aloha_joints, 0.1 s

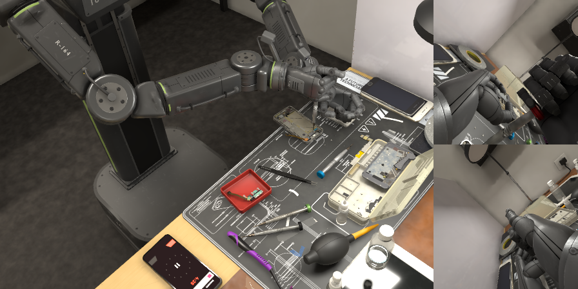R joints 46 0 -80 74 133 43 3, 565 210 162, 40 91 -5, 92 -40 0, 0, tips 46 84 65, 19 39 47, 4 38 45, -11 35 39, -24 37 53. L joints 19 35 -45 82 79 19 53, 604 161 85, 57 -82 0, -82 -57 0, 12, tips 14 -22 90, 14 -57 91, 5 -36 62, -8 -33 55, -18 -33 50. Torso joints 705. Base. Camera 937 -415 763, -53 39 -75, 69 72 -11
[0.331, 0.618, -0.778, 1.429, 1.377, 0.336, 0.919, 0.14, 0.014, -0.022, 0.090, 0.014, -0.057, 0.091, 0.005, -0.036, 0.062, -0.008, -0.033, 0.055, -0.018, -0.033, 0.050, 0.798, -0.003, -1.401, 1.288, 2.323, 0.742, 0.046, 0.00, 0.046, 0.084, 0.065, 0.019, 0.039, 0.047, 0.004, 0.038, 0.045, -0.011, 0.035, 0.039, -0.024, 0.037, 0.053, 0.705, 0.000, 0.000, 0.000]

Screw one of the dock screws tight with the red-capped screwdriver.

[0.335, 0.618, -0.779, 1.426, 1.376, 0.335, 0.922, 0.14, 0.014, -0.022, 0.091, 0.014, -0.057, 0.091, 0.005, -0.036, 0.062, -0.008, -0.033, 0.055, -0.018, -0.033, 0.050, 0.798, -0.002, -1.401, 1.289, 2.324, 0.742, 0.045, 0.00, 0.046, 0.084, 0.065, 0.020, 0.041, 0.047, 0.004, 0.040, 0.044, -0.011, 0.037, 0.039, -0.024, 0.037, 0.053, 0.705, 0.000, 0.000, 0.000]
